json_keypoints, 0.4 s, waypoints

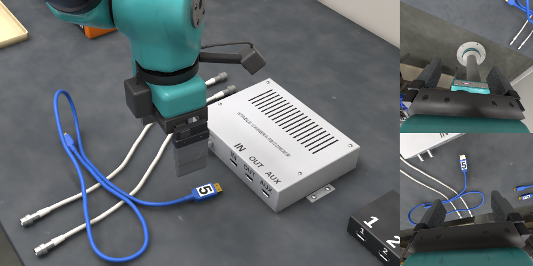R 700 -151 130, 0 0 -100, -31 -95 0, 93. L 530 191 245, 0 0 -100, 0 -100 0, 94. Camera 346 -564 618, 52 54 -67, 71 -71 -2
{"right": {"points": [700.6, -151.0, 249.9, 718.1, -96.9, 129.9, 682.4, -204.6, 129.8]}, "left": {"points": [529.7, 190.9, 364.7, 529.7, 133.8, 244.7, 529.7, 247.8, 244.6]}}

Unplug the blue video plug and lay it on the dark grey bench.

{"right": {"points": [696.5, -150.7, 257.6, 713.6, -96.4, 137.6, 677.8, -204.6, 137.7]}, "left": {"points": [529.6, 190.8, 364.7, 529.6, 133.8, 244.7, 529.6, 247.8, 244.7]}}
